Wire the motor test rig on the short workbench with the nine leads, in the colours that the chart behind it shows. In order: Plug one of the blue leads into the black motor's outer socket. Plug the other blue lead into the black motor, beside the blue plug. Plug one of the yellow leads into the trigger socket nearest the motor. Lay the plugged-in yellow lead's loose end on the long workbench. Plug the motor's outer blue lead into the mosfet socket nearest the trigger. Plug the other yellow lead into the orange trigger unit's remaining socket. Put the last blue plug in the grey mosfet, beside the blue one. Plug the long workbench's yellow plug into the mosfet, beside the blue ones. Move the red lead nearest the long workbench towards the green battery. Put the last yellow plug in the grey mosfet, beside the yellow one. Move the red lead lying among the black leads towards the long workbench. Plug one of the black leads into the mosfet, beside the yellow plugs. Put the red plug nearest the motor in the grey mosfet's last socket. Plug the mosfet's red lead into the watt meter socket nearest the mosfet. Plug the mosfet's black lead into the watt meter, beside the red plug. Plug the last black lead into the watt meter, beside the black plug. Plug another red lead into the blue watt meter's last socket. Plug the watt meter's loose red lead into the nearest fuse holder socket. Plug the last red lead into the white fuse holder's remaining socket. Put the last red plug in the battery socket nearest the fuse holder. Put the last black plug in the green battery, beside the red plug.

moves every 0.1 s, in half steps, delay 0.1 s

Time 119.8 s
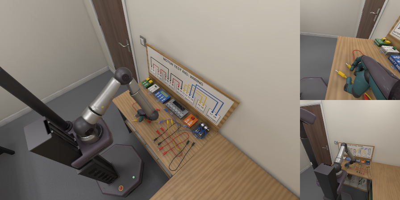C553 R459749394454589491479499598009t518529606i518565608m506543574r490540566l479539560e456629393

R501500496498520506500
hold
hold
R501498498500502500500
hold
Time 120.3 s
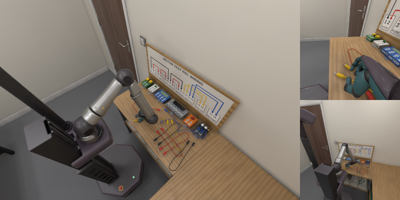C553 R460749394450587496491500600009t518529606i518565608m506543574r490540566l479539560e457629391

hold
hold
R486508496
R476516496
R462532494500502500500
R456542494
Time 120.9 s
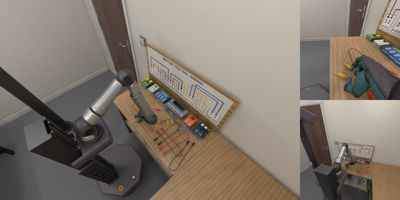C553 R457751394450587496492500600009t518529606i518565608m506543574r490540566l479539560e457630392

R464546494
R478542496
R490534497
R497524497
hold
